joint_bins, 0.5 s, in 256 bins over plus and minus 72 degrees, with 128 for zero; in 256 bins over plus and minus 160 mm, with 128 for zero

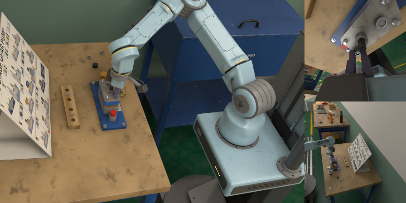R joints -110 -65 -97 113 -95 89 46, 490 -164 101, 0 0 -100, -55 -84 0, 12. Torso joints 524. Camera 821 788 1071, -32 -65 -69, -94 28 17

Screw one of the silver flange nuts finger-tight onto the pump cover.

129 124 131 127 123 133 218 0 128
